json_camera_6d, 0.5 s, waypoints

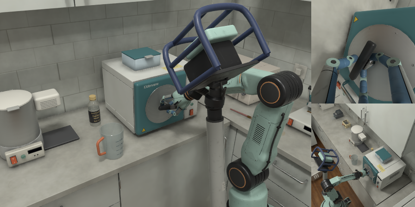R 59 14 1322, -57 35 74, -22 -94 27, 34, tips 0 -23 146, 24 12 146, -22 13 145. Camera 794, 1 -88 -47
{"arm": {"position": [0.059, 0.014, 1.322], "rotation": [-0.790, 0.008, -0.613, -0.222, -0.936, 0.273], "gripper": 0.034, "thumb": [0.000, -0.023, 0.146], "index": [0.024, 0.012, 0.146], "middle": [-0.022, 0.013, 0.145]}}

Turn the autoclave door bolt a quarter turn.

{"arm": {"position": [0.057, 0.016, 1.325], "rotation": [-0.636, -0.343, -0.691, -0.025, -0.886, 0.463], "gripper": 0.019, "thumb": [0.000, -0.010, 0.141], "index": [0.003, 0.006, 0.139], "middle": [-0.007, 0.004, 0.139]}}
